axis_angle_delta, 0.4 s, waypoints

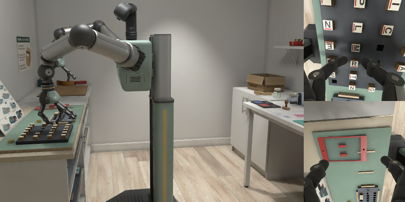R 511 -410 202, -1 -1 -100, -100 -1 1, 100, tips 0 -59 145, 23 101 130, 0 58 147, -23 102 129. L 460 284 86, -6 0 -100, 100 0 -6, 25, tips 0 22 145, 23 -103 129, 0 -20 146, -23 -103 129. Base. Camera 216 1772 454, -15 -97 -19, -99 16 0

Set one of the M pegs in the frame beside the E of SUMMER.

right position: 0.1 0.0 0.0; gripper: 10.0; thumb: 0.0 0.0 0.0; index: 0.0 0.2 -0.1; middle: 0.0 0.0 0.0; ring: 0.0 0.0 0.0
left position: -0.1 1.4 -3.5; rotation: 0.97 0.23 0.07 0.3; thumb: 0.0 0.0 0.0; index: 0.0 0.1 0.0; middle: 0.0 0.1 0.0; ring: 0.0 0.0 0.0
base: 0.0 0.0 0.0
